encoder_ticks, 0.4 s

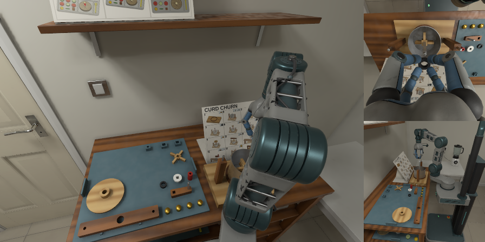R joints 33 3 -15 101 2 94 -81, 400 -236 291, 0 0 -100, 73 69 0, 27, tips 0 -24 157, 23 0 157, 0 22 157, -23 0 157. Torso joints 583. Base. Head -13 38. Camera 24 143 708, 77 -18 -62, -23 -97 0
2421,2080,1873,3202,2076,3119,1123,27,0,-24,157,23,0,157,0,22,157,-23,0,157,583,0,0,2048,1899,2481

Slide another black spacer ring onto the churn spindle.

2417,2080,1874,3221,2078,3098,1126,12,0,-18,155,17,0,155,2,14,154,-15,0,154,583,0,0,2048,1901,2480
